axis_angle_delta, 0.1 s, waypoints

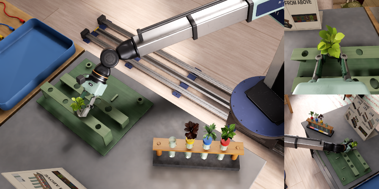R 1037 -140 107, 77 26 -58, 31 -95 0, 27. Base. Camera 1137 563 1164, -26 -50 -83, -85 53 -5

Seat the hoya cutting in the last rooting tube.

position: 0.0 0.0 2.5; rotation: 0.45 -0.66 0.60 0.1; gripper: 0.0
base: 0.0 0.0 0.0
